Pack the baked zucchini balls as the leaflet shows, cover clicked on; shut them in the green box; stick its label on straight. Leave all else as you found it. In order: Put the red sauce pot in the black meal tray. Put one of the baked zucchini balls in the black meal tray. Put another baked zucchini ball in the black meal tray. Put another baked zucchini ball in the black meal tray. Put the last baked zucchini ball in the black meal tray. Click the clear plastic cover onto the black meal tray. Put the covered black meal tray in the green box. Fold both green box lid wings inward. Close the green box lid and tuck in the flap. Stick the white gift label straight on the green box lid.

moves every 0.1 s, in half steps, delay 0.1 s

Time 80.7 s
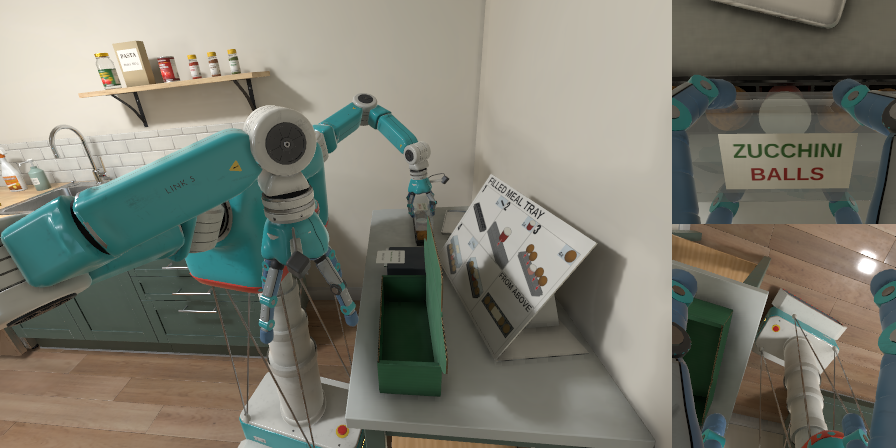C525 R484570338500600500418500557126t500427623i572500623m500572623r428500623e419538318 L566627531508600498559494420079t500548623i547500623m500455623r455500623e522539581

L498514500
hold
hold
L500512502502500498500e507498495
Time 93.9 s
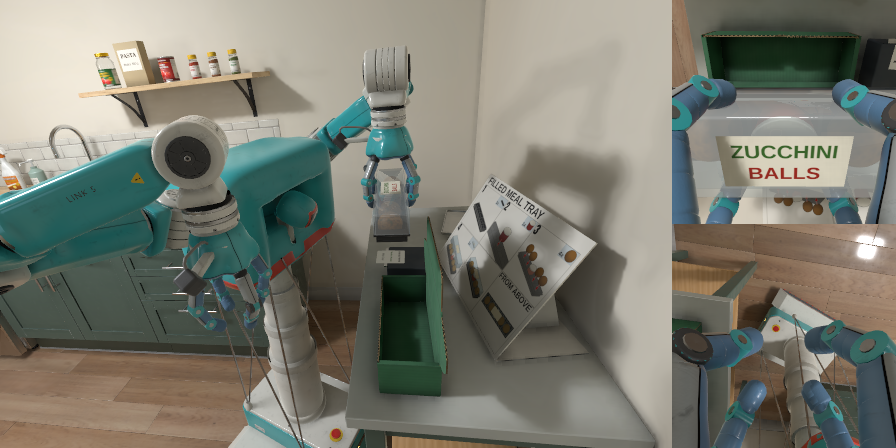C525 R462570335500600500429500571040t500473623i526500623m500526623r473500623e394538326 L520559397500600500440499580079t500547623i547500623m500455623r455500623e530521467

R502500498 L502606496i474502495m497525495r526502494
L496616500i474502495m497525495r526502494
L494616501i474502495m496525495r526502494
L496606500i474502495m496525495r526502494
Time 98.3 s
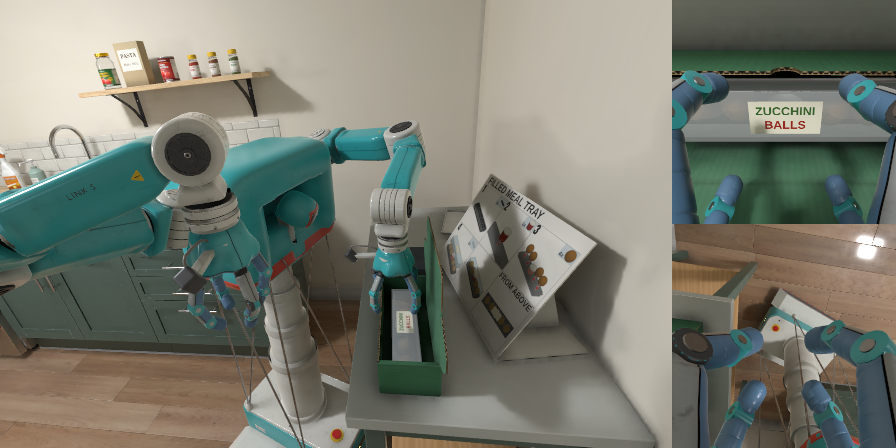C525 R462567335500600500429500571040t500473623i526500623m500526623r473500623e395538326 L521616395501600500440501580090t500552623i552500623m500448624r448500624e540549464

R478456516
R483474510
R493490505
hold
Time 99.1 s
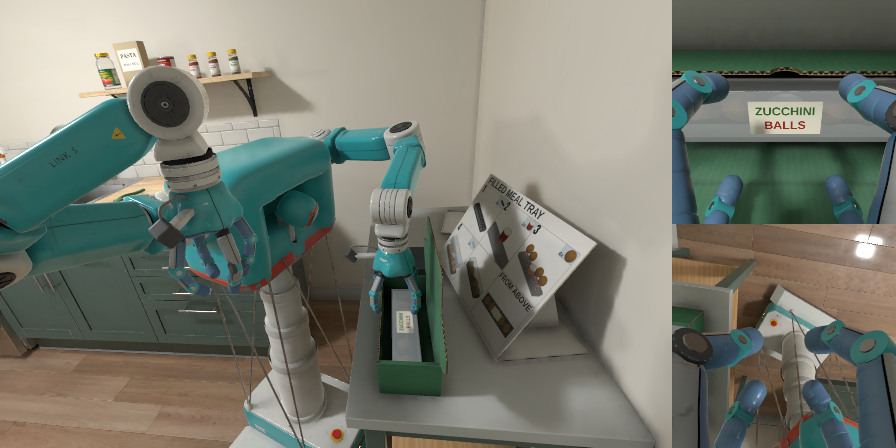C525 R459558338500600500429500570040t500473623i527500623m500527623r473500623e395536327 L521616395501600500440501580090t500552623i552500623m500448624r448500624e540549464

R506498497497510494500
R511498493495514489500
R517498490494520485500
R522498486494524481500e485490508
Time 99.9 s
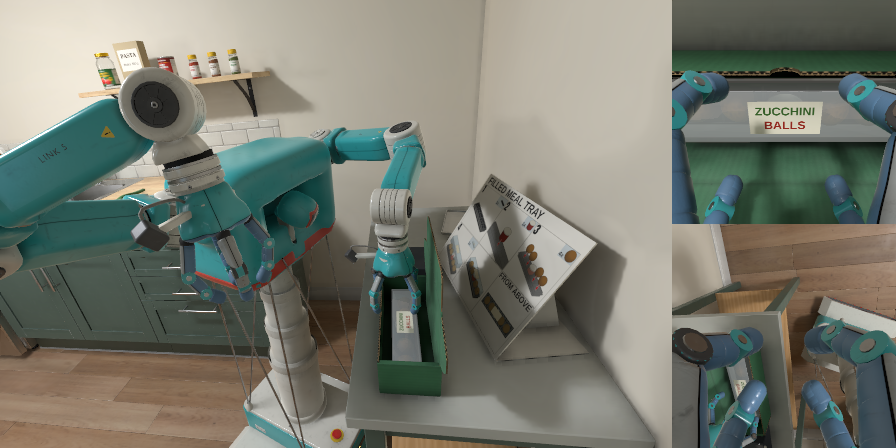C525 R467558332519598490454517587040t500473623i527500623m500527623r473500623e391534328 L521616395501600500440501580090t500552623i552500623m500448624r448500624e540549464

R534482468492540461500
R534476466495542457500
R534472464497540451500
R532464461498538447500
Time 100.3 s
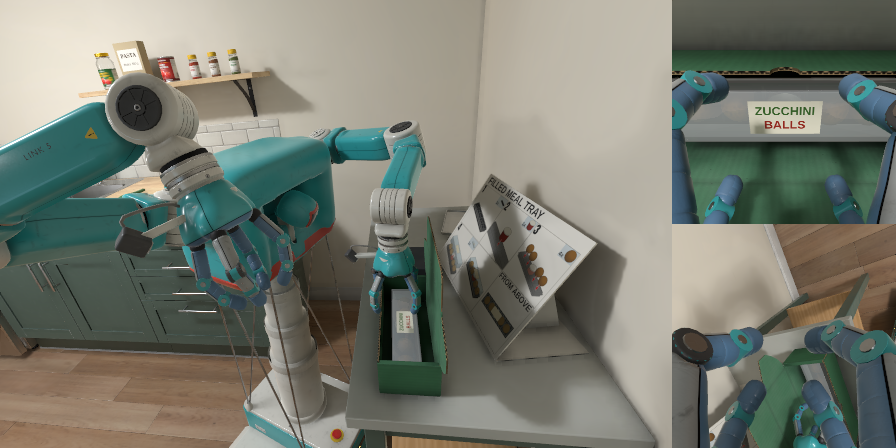C525 R475554325541588477490530595040t500473623i527500623m500527623r473500623e386533331 L521616395501600500440501580090t500552623i552500623m500448624r448500624e540549464

R530458463500536444500
R526452467503532440500
R521446470505528438500e464500520
R517440478509522435500e466508518
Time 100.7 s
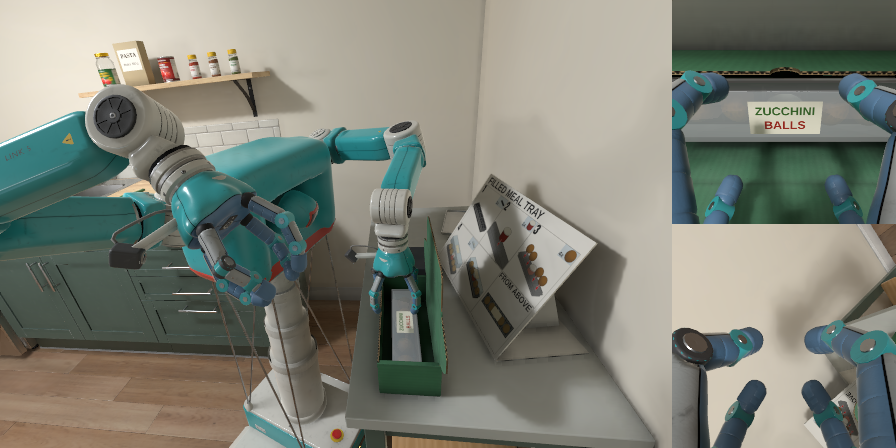C525 R483545316565566462528525593040t500473623i527500623m500527623r473500623e379531335 L521616395501600500440501580090t500552623i552500623m500448624r448500624e540549464

R513436487512512433500e464510520
R506438497516504433500e461512522
R499438508519498434500e461512524
R492442521521490438500e461518524
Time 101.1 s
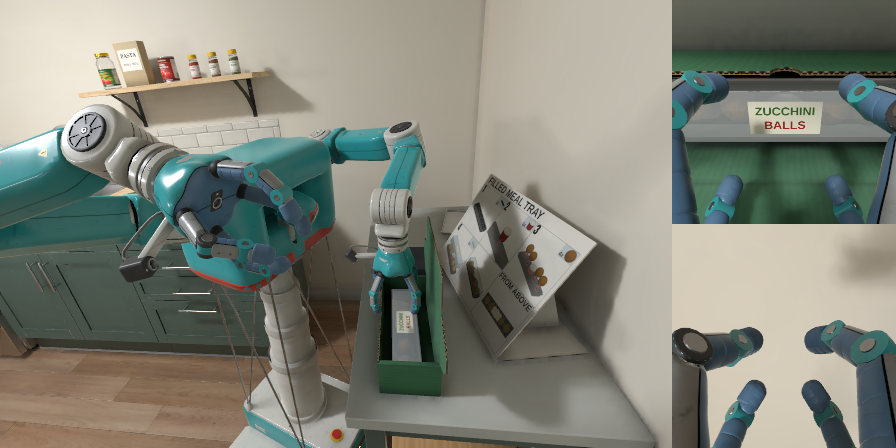C525 R487531313585531459544498590040t500473623i527500623m500527623r473500623e371533339 L521616395501600500440501580090t500552623i552500623m500448624r448500624e540549464

R486446535523480440500e461522524
R481452548524470444500
R475462560525460453500
R472470571523454460500
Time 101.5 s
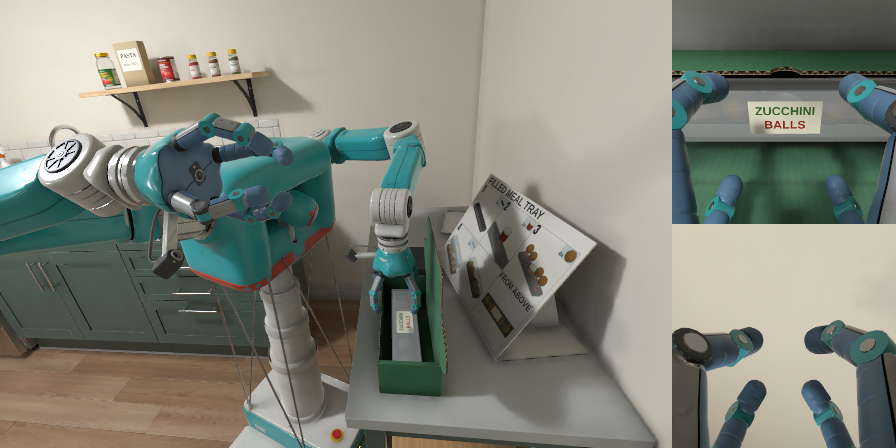C525 R484519320596496474523466591040t500473623i527500623m500527623r473500623e363538344 L521616395501600500440501580090t500552623i552500623m500448624r448500624e540549464

R473474583512448469500e478524516
R479478598490444479500e491516505
R486490611465442488500e507506493
R492502612441442491500e521500478
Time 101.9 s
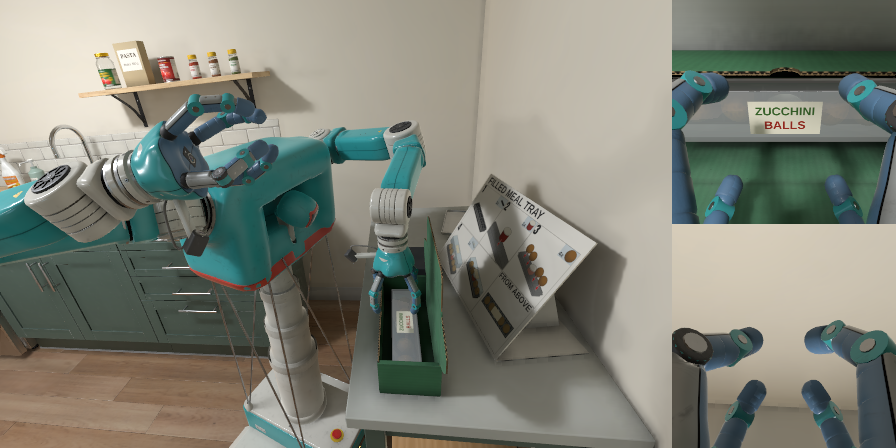C525 R479513339596474510479459589040t500473623i527500623m500527623r473500623e359543347 L521616395501600500440501580090t500552623i552500623m500448624r448500624e540549464

R494520606424446496500e531488471
R494540592418450499500e536482470
R490556575417452501500e537478472
R484568557419454505500e539480474
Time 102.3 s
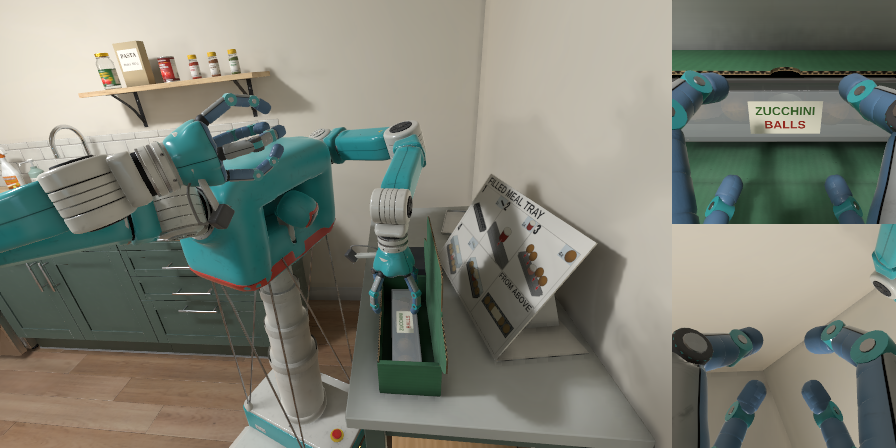C525 R477518363581490558443506582040t500473623i527500623m500527623r473500623e364541342 L521616395501600500440501580090t500552623i552500623m500448624r448500624e540549464

R480576536422456509500
R478578516426460512500
R478578496430464514500
R476572479434466519500
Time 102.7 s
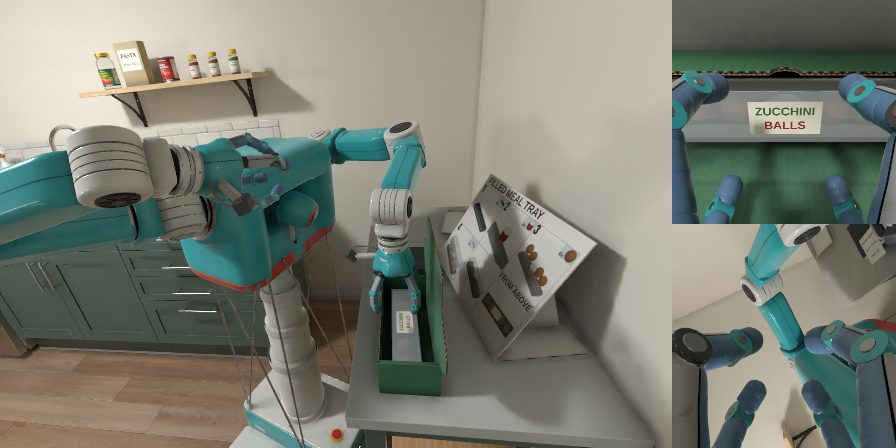C525 R472536371558535574420540544040t500473623i527500623m500527623r473500623e372537337 L521616395501600500440501580090t500552623i552500623m500448624r448500624e540549464

R476562465435470521500
R479552455439476521500
R479542449445480520500
R480532445449482521500
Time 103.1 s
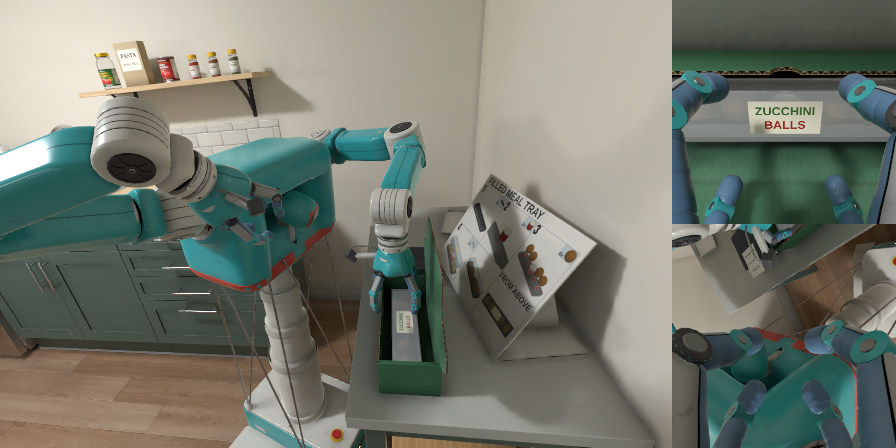C525 R467552364534575557408539504040t500473623i527500623m500527623r473500623e380533334 L521616395501600500440501580090t500552623i552500623m500448624r448500624e540549464

R480522445453486521500
R484512446458490519500e525482495
R485504450462492518500e521484496
R487500456466494516500e518486498
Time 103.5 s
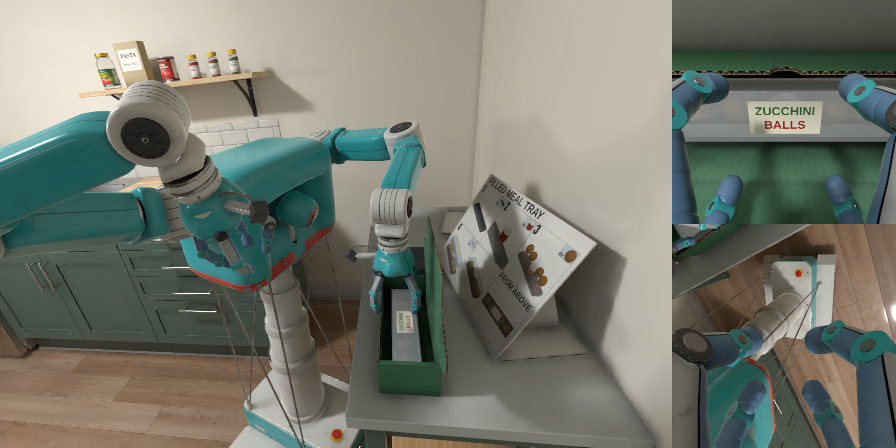C525 R463558351516594530404522482040t500473623i527500623m500527623r473500623e386530332 L521616395501600500440501580090t500552623i552500623m500448624r448500624e540549464

R488498460470496515500
R490492467475496511500
R491492473481496510500
R492492479485498508500
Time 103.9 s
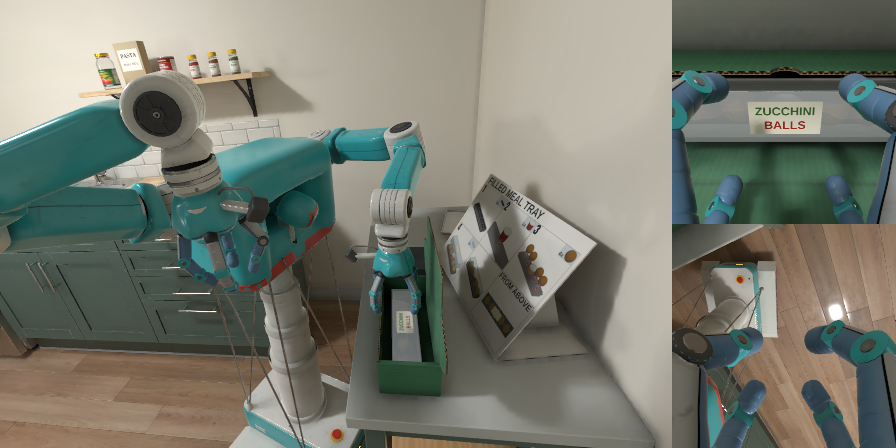C525 R460558341504600508403506475040t500473623i527500623m500527623r473500623e389527332 L521616395501600500440501580090t500552623i552500623m500448624r448500624e540549464

R495494487489500505500
R496496496
hold
hold
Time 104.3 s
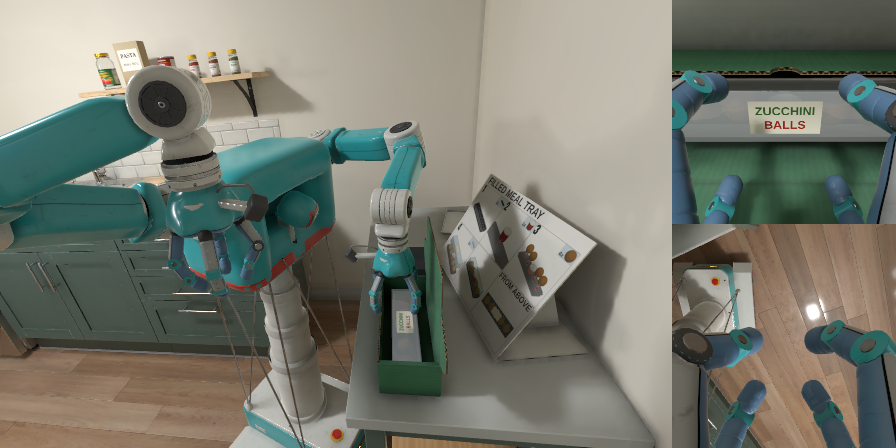C525 R459558338500600500403500474040t500473623i527500623m500527623r473500623e391527331 L521616395501600500440501580090t500552623i552500623m500448624r448500624e540549464

R500498500
hold
L497490506500496500500t500495500i495500500m500504499r504500499
L487462523500482502500t500488500i488500500m500511499r511500499
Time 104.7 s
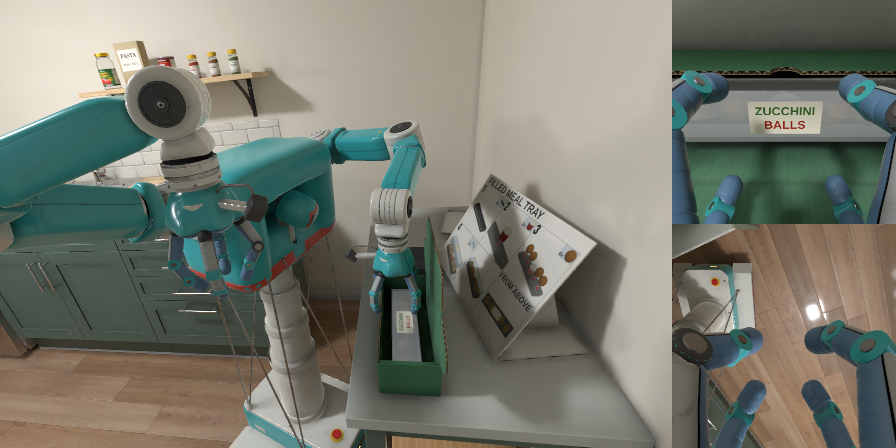C525 R459558338500600500403500474040t500473623i527500623m500527623r473500623e391527331 L521616395501600500440501580090t500552623i552500623m500448624r449500624e540549464

L479434540498468502500i488500500m500511500r511500500e517446530
L481420548498454502500t500492500i488500500m500512500r512500500
L487418547500446502500t500489500i488500500m500512500r512500500
L495424542500442502500t500489500i488500500m500512500r512500500
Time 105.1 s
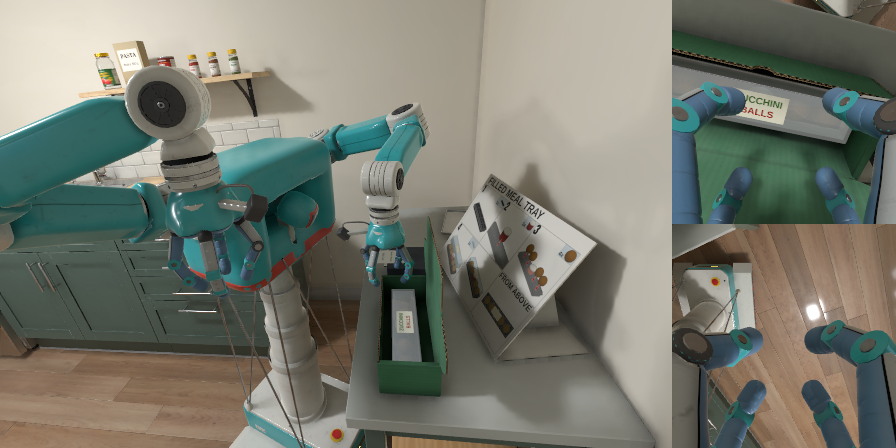C525 R459558338500600500403500474040t500473623i527500623m500527623r473500623e391527331 L518602404500600498420501560066t500540623i539500623m500461623r461500623e543539470

L506432537500440504500t500489500i490500500m500511500r511500500
L513438532500440504500t500495499i492500498m500508498r508500498
L517442528500440504500t500497500i497500500m500503500r503500500
L524448523500440504500t500495499i493500498m500507498r506500498
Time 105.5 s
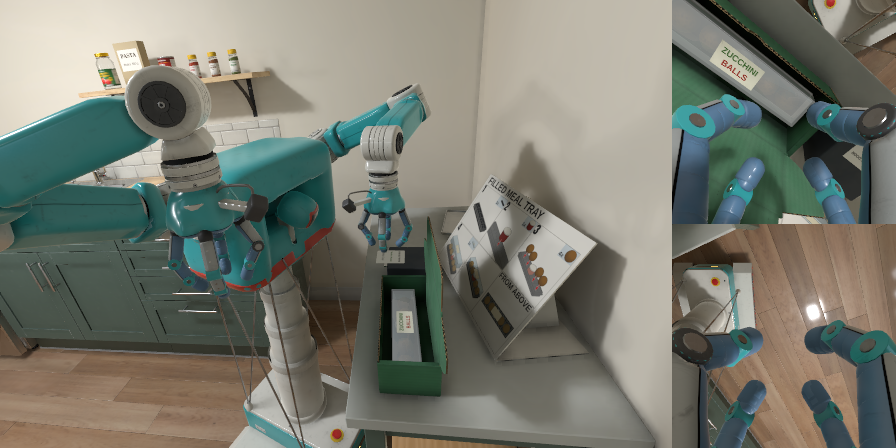C525 R459558338500600500403500474040t500473623i527500623m500527623r473500623e391527331 L519588411499600497402499519042t500528623i527500622m500473622r473500622e546529479

L528452519500440504500t500489496i485500495m500514495r514500495
L532456518502440504500t500497499i496500499m500504499r504500499e499468528
L536458516502440504500t500504501i505500502m500495502r496500502
L539460512500440504500t500506503
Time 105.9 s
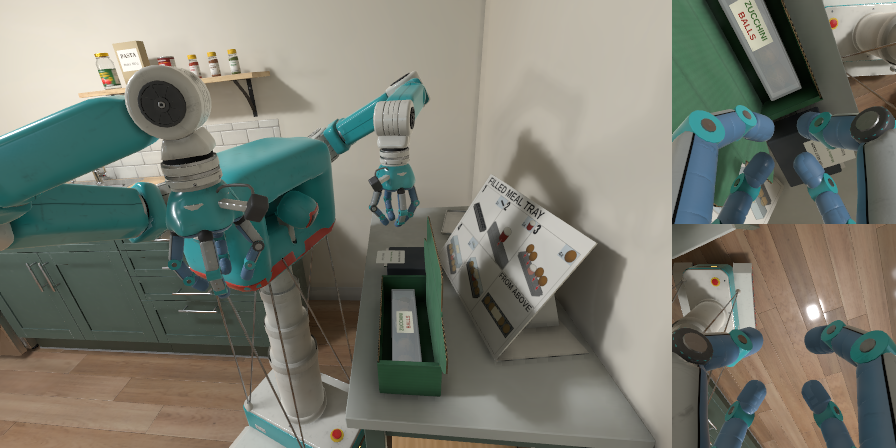C525 R459558338500600500403500474040t500473623i527500623m500527623r473500623e391527331 L526578415497600496404496473028t500521621i519500620m500480620r481500620e547522487

L543464511500440504500r494500502
L549466508502440504500m500498501
L552468506502442504500
L558472502502442504500
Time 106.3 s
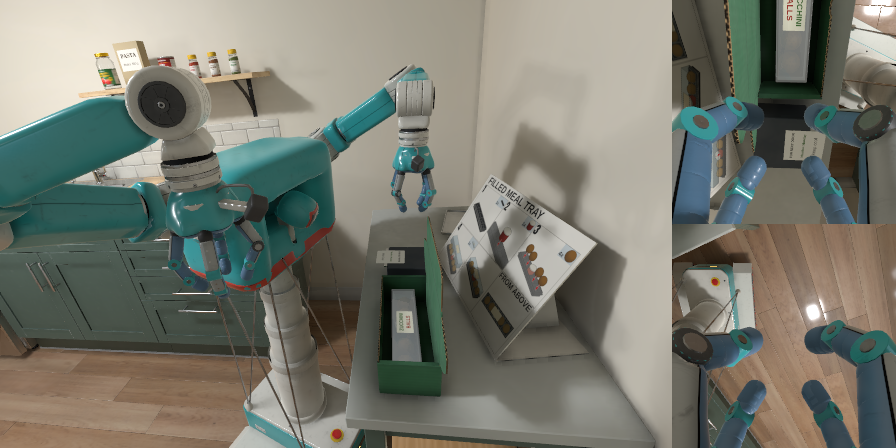C525 R459558338500600500403500474040t500473623i527500623m500527623r473500623e391526331 L536571417495600495426493433040t500527623i526500623m500473623r474500623e547518492

L562474501502440504500
L569478498502440504500
L577482495502442504500e495500489
L588486490502442504500
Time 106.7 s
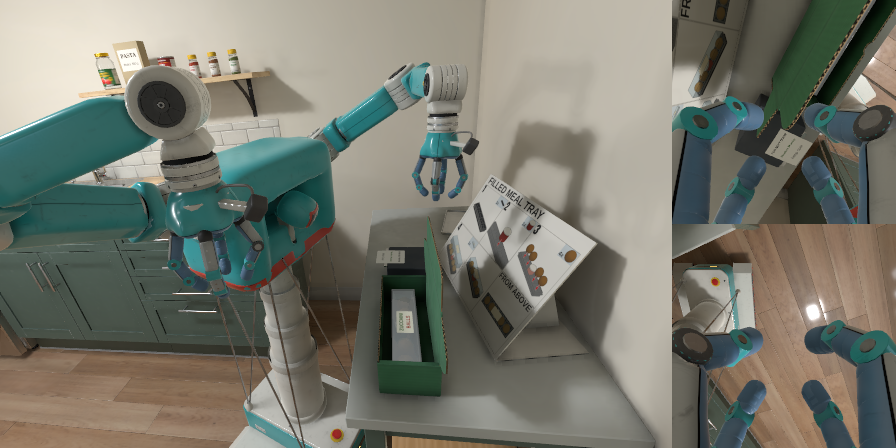C525 R459558338500600500403500474040t500473623i527500623m500527623r473500623e391526331 L551566417494600493464492407040t500527623i526500623m500473623r473500623e547517493

L592490484502444504500
L591498482502452504500
L583500481500462502500
L564502483500474500500
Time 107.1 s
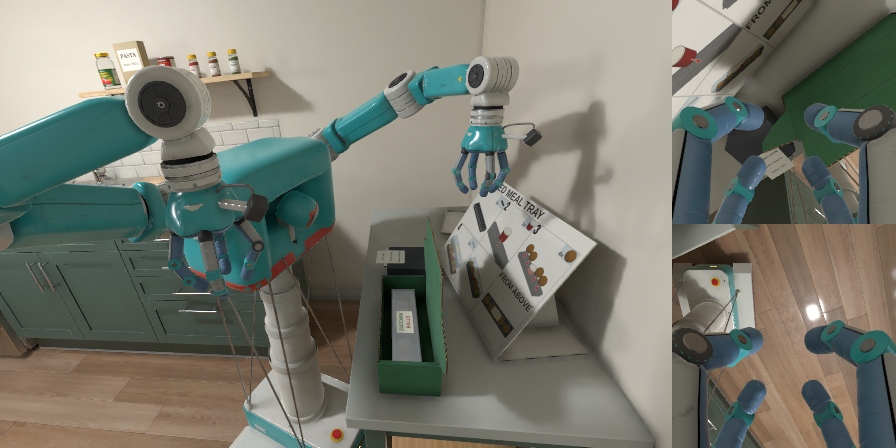C525 R459558338500600500403500474040t500473623i527500623m500527623r473500623e391526331 L571565413493599492502492400040t500527623i526500623m500473623r473500623e545522484

L548502487500484500500
L529500493500490500500
L512498497
L504496500
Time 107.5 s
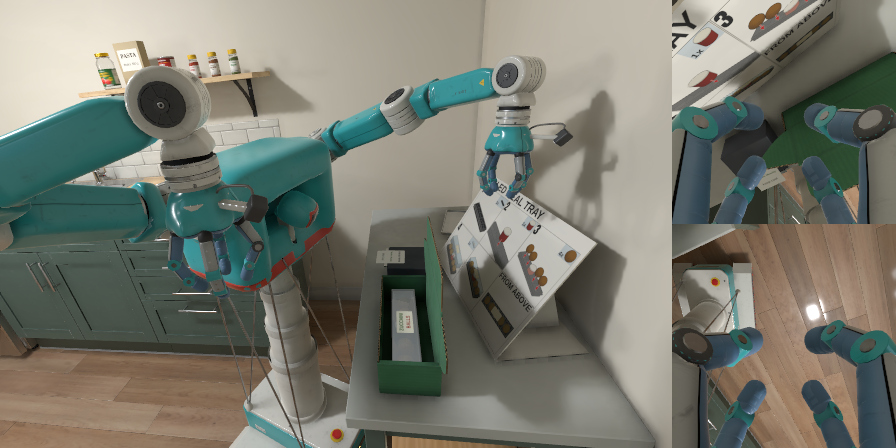C525 R459558337500600500403500474040t500473623i527500623m500527623r473500623e391526331 L580566411493599491514492401040t500527623i526500623m500473623r473500623e541530471

hold
hold
hold
B500500502
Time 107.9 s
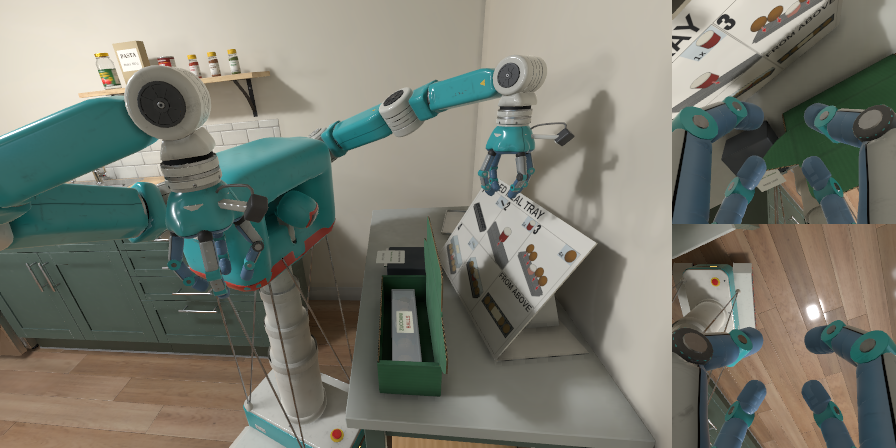C525 R459558338500600500403500474040t500473623i527500623m500527623r473500623e391526331 L581566411493599492514492401040t500527623i526500623m500473623r473500623e540531470

B500500507
B500500515
B500500524
L498496504 B500501531
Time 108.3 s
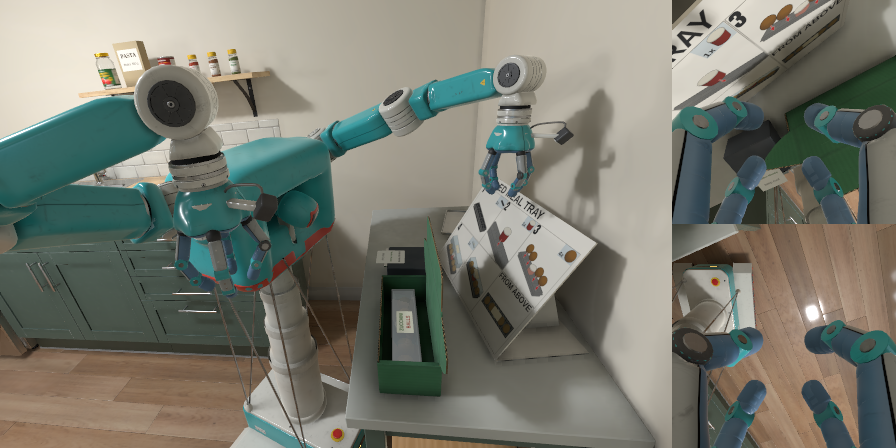C525 R462558338500600500404500472040t500473623i527500623m500527623r473500623e393526330 L582566414494599491516492402040t500527623i526500623m500473623r473500623e540531471

R500496502 B500502538
B500503543
L502500502 B500505549
R500498502 L500498502500498500500 B500506555
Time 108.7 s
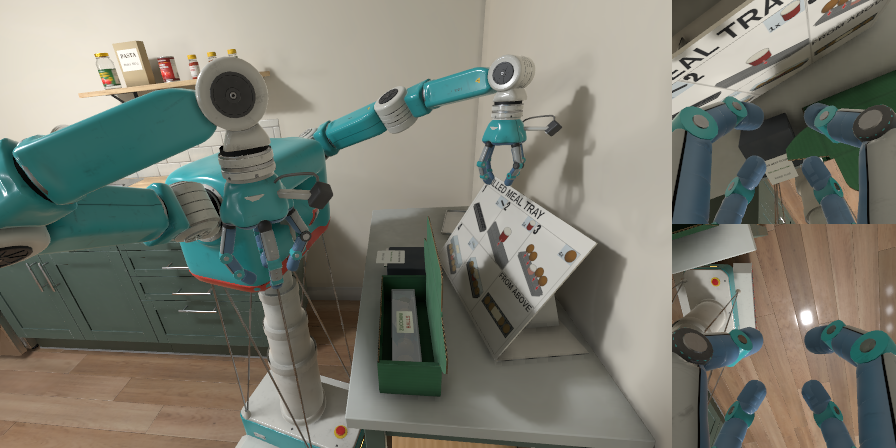C525 R477558340500600500408500461040t500473623i527500623m500527623r473500623e407526325 L586566430495599491528492404040t500527623i526500623m500473623r473500623e538530481

R500498502 B500508559
L500498500 B500510563
B500512567
L500498502 B499514569
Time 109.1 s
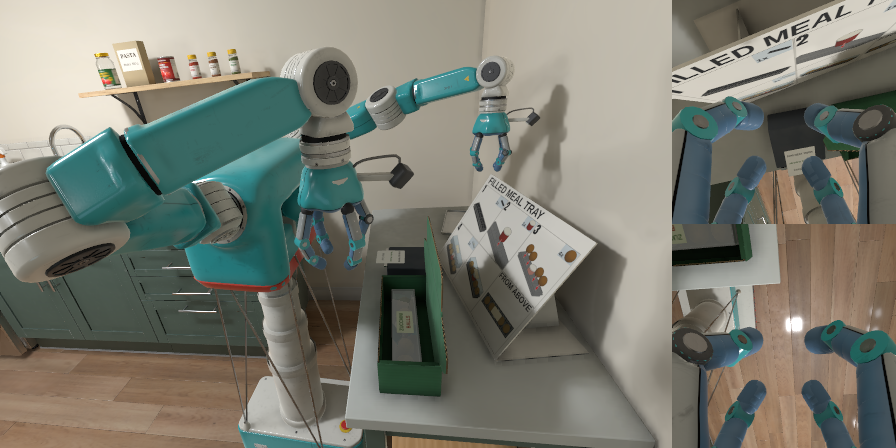C525 R500558347500600501417500444040t500473623i527500623m500527623r473500623e433526319 L590566457497599490546492412040t500527623i526500623m500473623r473500623e533530498

R500498502 B499517571
B499519576
B499522577
B499524579
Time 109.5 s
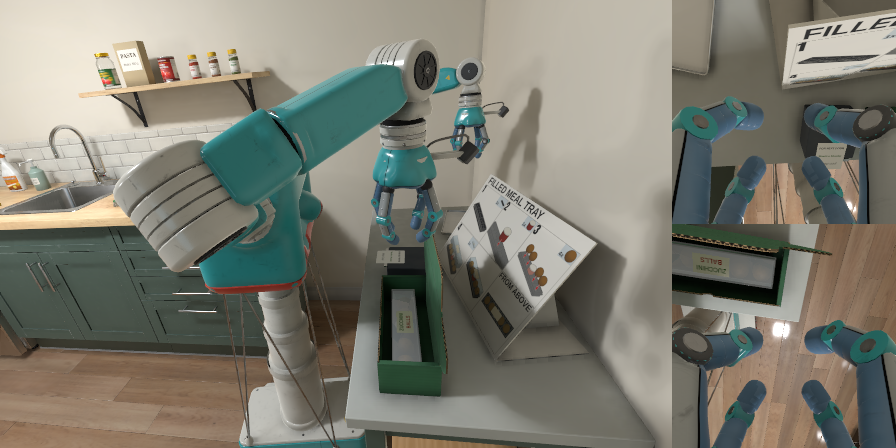C525 R524558362500600500432500427040t500473623i527500623m500527623r473500623e466526319 L588566488499599489565492424040t500527623i526500623m500473623r473500623e524530516

L498496500 B500527581
R500496502 L498498502 B502530581
B503532581
B505535575
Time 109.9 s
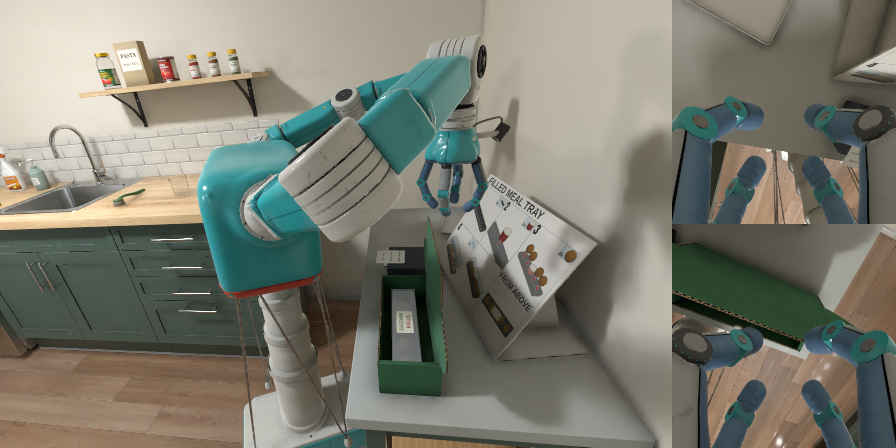C525 R547558384500600501453500412040t500473623i527500623m500527623r473500623e500526327 L576566522502599490582492443040t500527623i526500623m500473623r473500623e508530532

R498498498 B506537568
L500496498 B506540557
B505543549
B504545546
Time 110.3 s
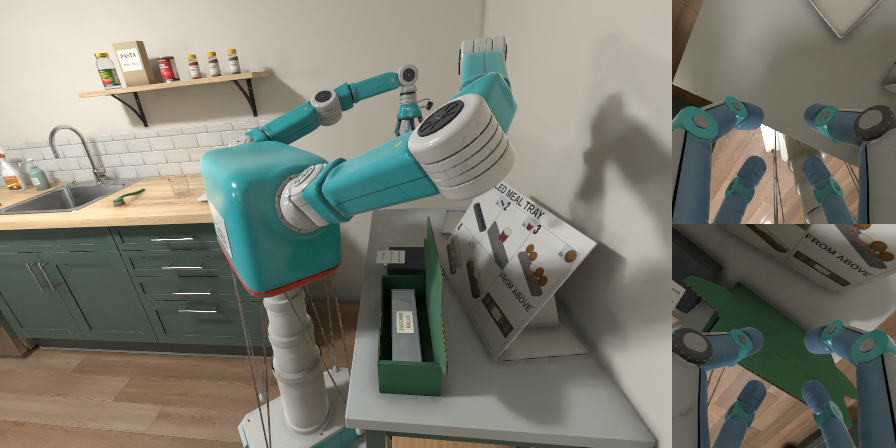C525 R566558411500600500476500403040t500473623i527500623m500527623r473500623e535526346 L559566553505599490594492466040t500527623i526500623m500473623r473500623e489530545

R498498500 B504547542
B504549538
L500498500 B503551532
B503553525
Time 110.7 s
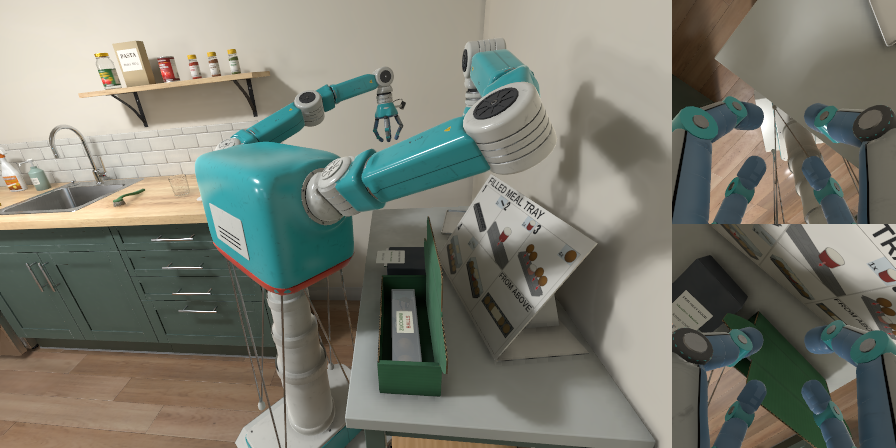C525 R575558434500600500495500400040t500473623i527500623m500527623r473500623e558526365 L542566572506599491598492484040t500527623i526500623m500473623r473500623e474530552

B502555522
L500496500 B502556514
R498498496 B501558510
B500559503
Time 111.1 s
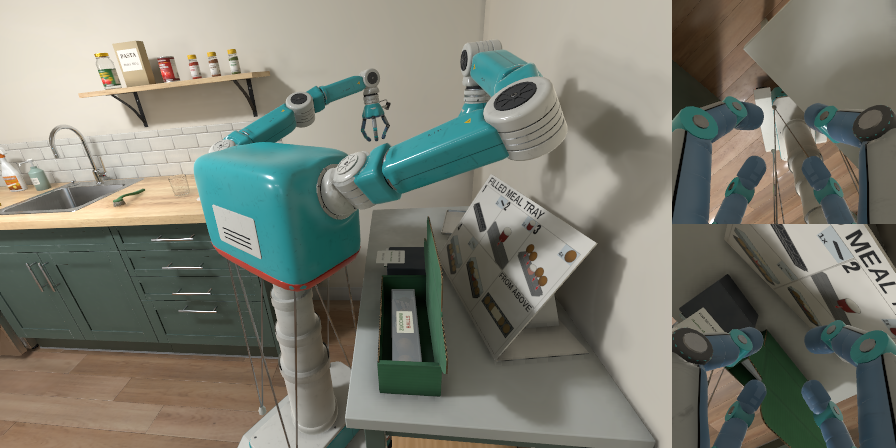C525 R579558449500600500506500400040t500473623i527500623m500527623r473500623e570526378 L532566582507599492600492495040t500526623i526500623m500473623r473500623e466530555

L498498496500502500500 B499559498
hold
L498496498 B492559501
B479559501
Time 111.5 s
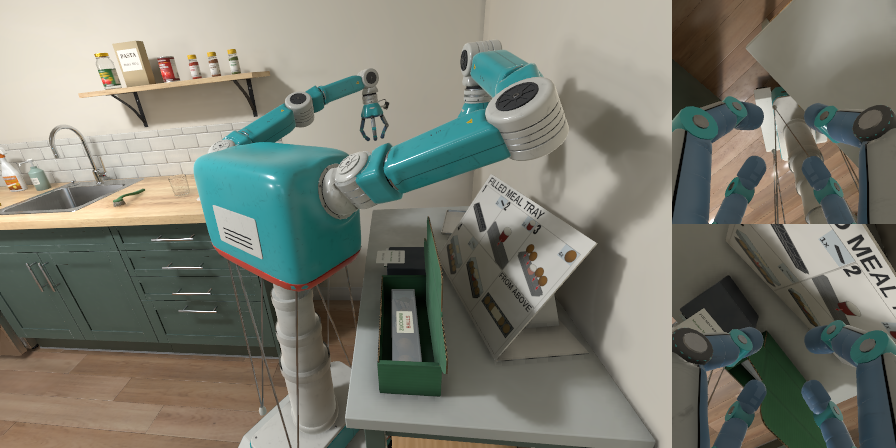C525 R578558446500600500504500400040t500473623i527500623m500527623r473500623e571526380 L534566581507599492599492492040t500526623i526500623m500473623r473500623e465530555

B465556522
R489492493500500498500 L489488495 B455554526
B447553526
R500498500 B441552526
